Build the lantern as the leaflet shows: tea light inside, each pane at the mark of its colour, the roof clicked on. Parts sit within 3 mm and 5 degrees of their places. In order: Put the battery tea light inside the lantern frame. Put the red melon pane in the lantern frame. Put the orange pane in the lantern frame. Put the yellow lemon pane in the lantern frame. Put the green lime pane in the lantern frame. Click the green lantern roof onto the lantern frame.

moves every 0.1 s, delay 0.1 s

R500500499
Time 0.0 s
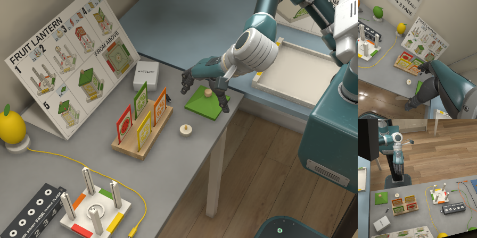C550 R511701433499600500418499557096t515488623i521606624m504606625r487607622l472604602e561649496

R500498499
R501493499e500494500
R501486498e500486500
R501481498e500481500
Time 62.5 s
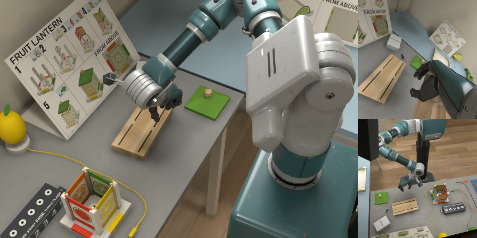C550 R485729452500600501541499591034t515523625i523571626m506572626r490540566l478539560e544647462

R534499541500498500500e564524504
R534499541500498500500e563522499
R534500541500497500500
R534501541500497501500
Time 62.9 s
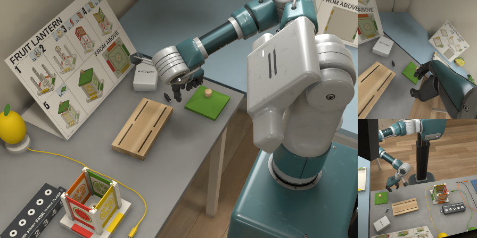C550 R498729468500600500539500592034t515523625i523571626m506572626r490540566l478539560e565655463

R533506539500498501500
R531514537501498500500
R525525529501498500500
R516534518
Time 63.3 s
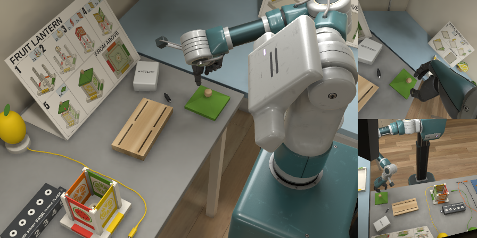C550 R514734488499600500535500594034t515523625i523571626m506572626r490540566l478539560e586661458

R508533509
R503526502
R501516499
R501506498
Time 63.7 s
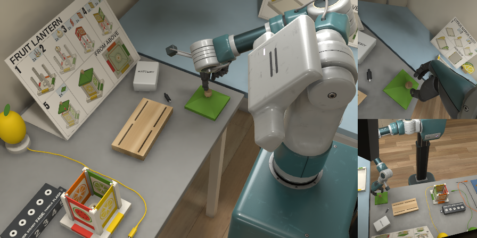C550 R517746492499600500534500594034t515523625i523571626m506572626r490540566l478539560e584661458

R501501499500500500500
hold
hold
R500499498
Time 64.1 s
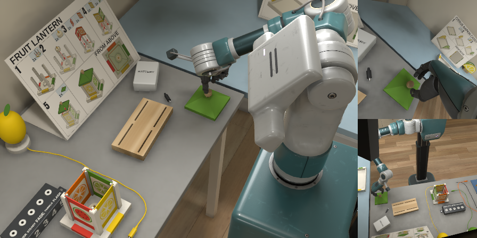C550 R517748492499600500534500594034t515523625i523571626m506572626r490540566l478539560e583661459

hold
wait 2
R501507500
R501515501501500500500
R501518500e492504502
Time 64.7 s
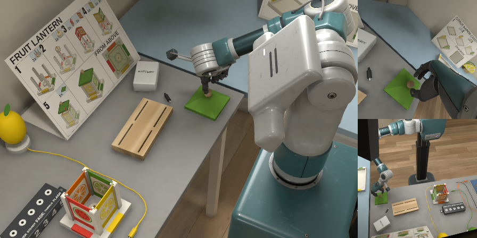C550 R517750492499600500534500594034t515523625i523571626m506572626r490540566l478539560e581661459

R501515499t500505500i500496500m500497500e494505501
R500509499t500507500i500494500m500494500e496503500
R501504499t500507500i500494500
Rt500506500i500493500m500494500
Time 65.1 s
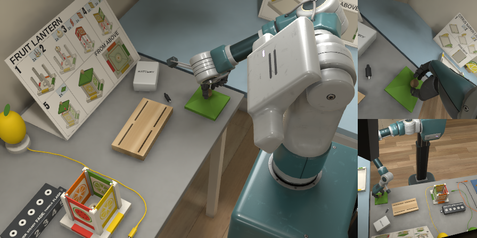C550 R517755493499600501534499594027t515527625i523568626m506569626r490540566l478539560e579663460

Rt500505500i500494500m500494500
Rt500501499i500498499m500494499
Rt500504499i500496499m500498499
R500500498t501511497i499494498m500497498r500500499l501500499
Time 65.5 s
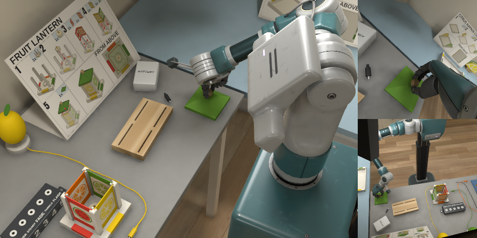C550 R517756493499600501534499594018t515530625i524563626m506563626r490540566l478539560e579663460

Rt501514496i499494498m500497498r500500497l501500497
Rm500496498
Ri499494498r500500497l501500497
Rt502511497i499493498r500500497l501500498
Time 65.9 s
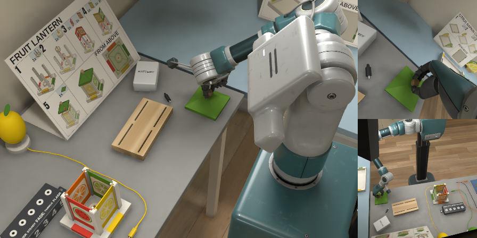C550 R517756492499600501534499594016t515532624i524562625m507563625r490540563l479539557e579663460

Rl500500498
R500497499r500500497l500500498
R500488499
R500476499r500501497l500501498
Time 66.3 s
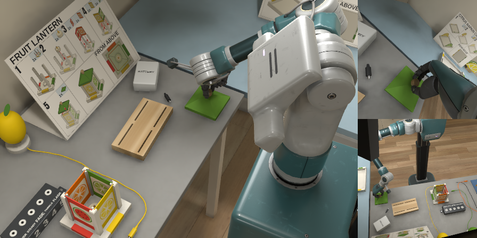C550 R517755492499600501534499594016t515532624i524562625m507563625r491540560l479540554e580663459

R501463498
R500453498
R497448495t501512497m499495498r499501499l500501498
R493448491t502513496i499492498m499494498
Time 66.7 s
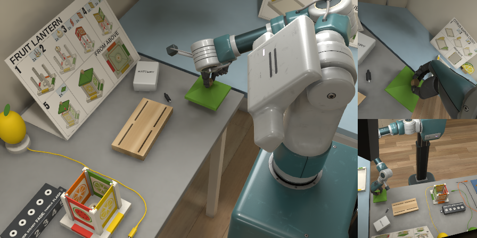C550 R517741492499600501534499594016t515532624i524562625m507563625r491541558l479540553e586662457

R487452483t502515496r499501499
R481458474t502515495i498491497m500493497r500501499
R474469466r500502499
R469480460
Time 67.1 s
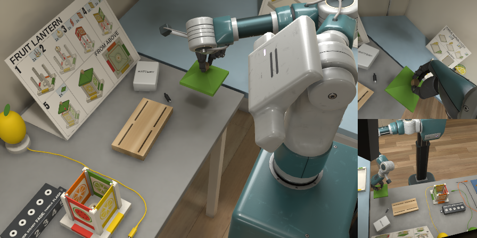C550 R512721486499600501534499594015t515532624i524562626m506563625r490542556l478541551e587661457

R467490457m500494498
R467497456e457490510
R468500456
R468499456500499500500
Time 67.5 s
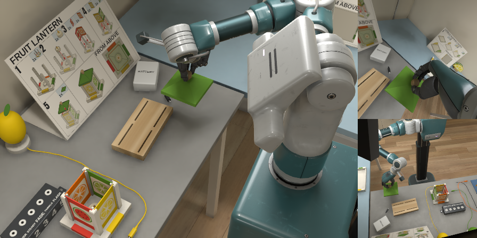C550 R497715466499600501534499594015t515532624i524562625m506562625r490543556l478541551e565656463

R467499455
R467500455e445490498
R467500456e442480492
R467499456e443471487
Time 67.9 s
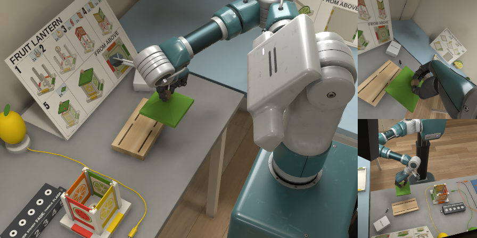C550 R484716449499600501533499594015t515532624i524562625m506562625r490543556l478541551e547654463

R468499456e442470480
R468498457e445474476
R468499457e447478471
R468499457500499500500e451484469
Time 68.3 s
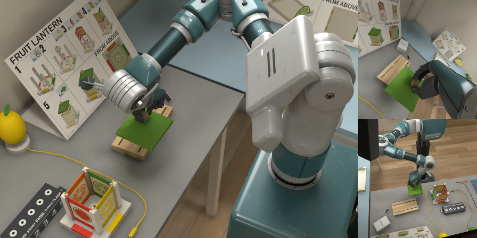C550 R470716431499600501533499594015t515532624i524562625m506562625r490543556l478541551e522642455

R467499456e454493468
R467499456e457491464
R467499456e460493462
R468499457e464501464
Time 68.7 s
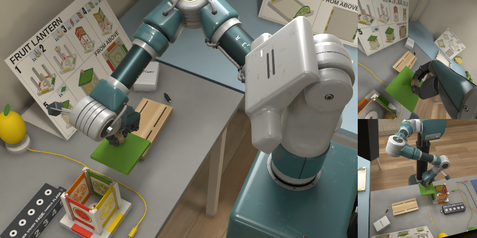C550 R454716410500600501532499595015t515532624i524562625m506562625r490543556l478541551e496635435

R470501459e468507466
R474504464e473508468
R481506474
R489507484
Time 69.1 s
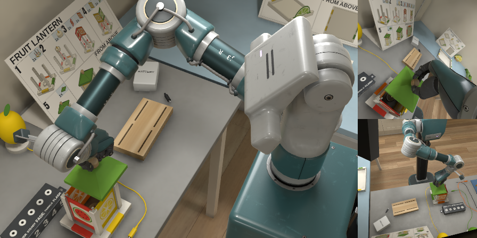C550 R441717393500600501532499595015t515532624i524562625m506562625r490543556l478541551e485638422

R496505492
R500501497500499501500
hold
hold
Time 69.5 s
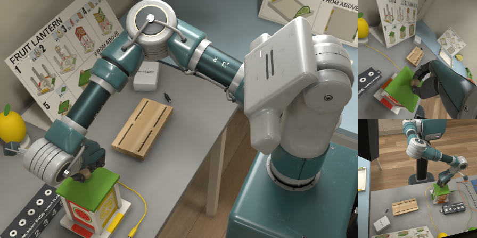C550 R439718391499600501532499595015t515532624i524562625m506562625r490543556l478541551e484640420

R500500499
hold
hold
hold
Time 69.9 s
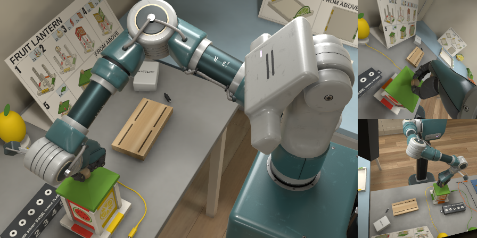C550 R439718391499600501532499595015t515532624i524562625m506562625r490543556l478541551e484639420

R501504497501501500500
R500508495
R500508495
R500506497
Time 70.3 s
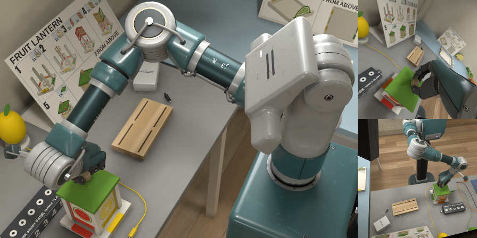C550 R439721390499600502532499595015t515532624i524562625m506562625r490543556l478541551e482641419

R500505499
R501505499
hold
hold
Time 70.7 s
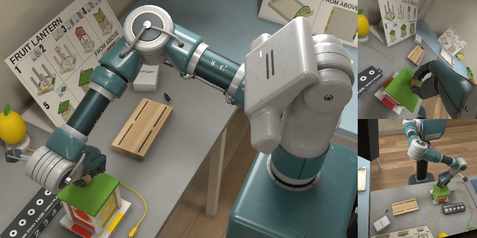C550 R439723390499600502532499595015t515532624i524562625m506562625r490543556l478541551e482642419

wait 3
R500503499
R500506499
R501508499
R501510499
hold
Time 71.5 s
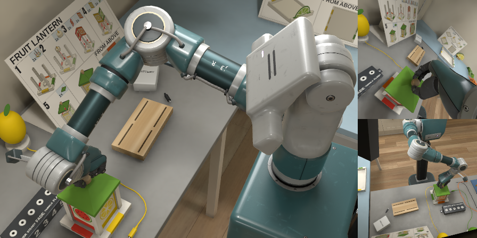C550 R439723390499600502533499595015t515532624i524562625m506562625r490543556l478541551e482643419

R501509498
hold
hold
R501505498
R501501498
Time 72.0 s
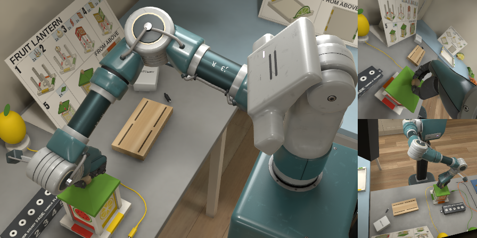C550 R439724390499600502533499595015t515532624i524562625m506562625r490543556l478541551e482643419

R501498498
R501496498
R501496498
Rt501514497i499492498
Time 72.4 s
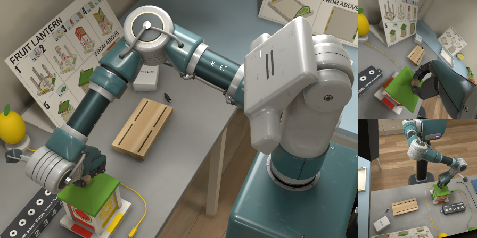C550 R439723390499600502532499595016t515532624i524562625m506562625r490543556l478541551e482643419

Rt501515496i499491498
Rm500493497
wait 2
R500499499t501508498i499495499m500496499
R500500499t500501500i500501500m499500500
Rt500499500m500501500
R500499499t500501500m500500499
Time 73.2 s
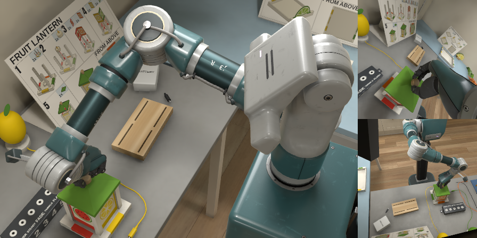C550 R439723390499600502533499595017t515531625i525563626m506563626r490543556l478541551e482642419

R501490499t500500499m501500500
R501478498t500499500i500501500m500501500
R504464496t500493500i500507500m500507500r500499502l500499501
R509456494t500488500i499512500m500512500r500498504l500499503e509473501
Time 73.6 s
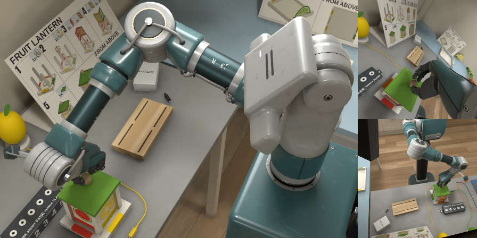C550 R439717390499600502533499595020t515530625i525564626m506565626r490543556l478541551e484637420

R515455491t500485500i499514499m500515500r500497505l501498506e512462496
R520460489m500509500r500499506e513464495
R518470490500501499500l500500503e510476497
R512480494i500501500r500501503l500500503e507483496
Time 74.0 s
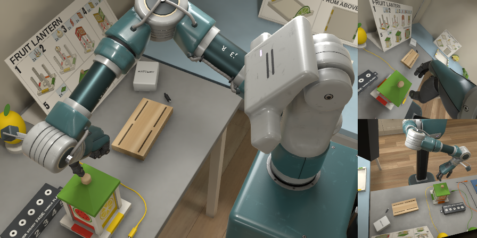C550 R445700387499600502532499595048t515516625i524578625m506579626r490540562l479539556e488625419

R505490497r500500502l500500502e504489496
Rr500500502
Rl500500501
Rr500499501
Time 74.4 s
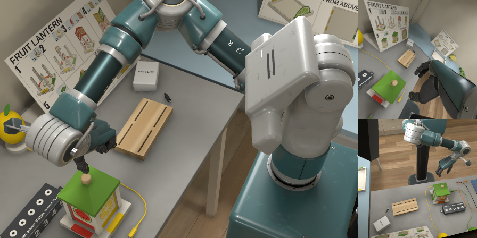C550 R448695386499600502533499594051t515514625i524579625m506580626r490541565l478539559e490620418

Rt500501500
hold
hold
hold
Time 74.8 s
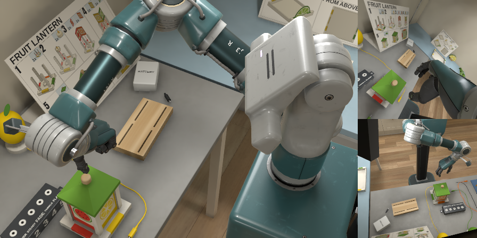C550 R448695386500600502533499594050t515514625i524579625m506580626r490540566l478539559e490620418

hold
hold
hold
hold
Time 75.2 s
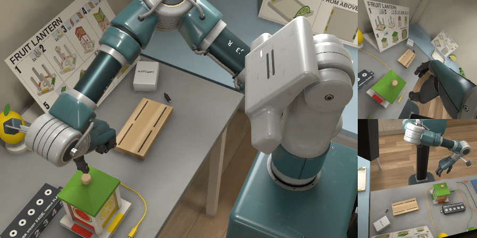C550 R448695386500600502533499594050t515514625i524579625m506580626r490540566l478539559e490620418

done
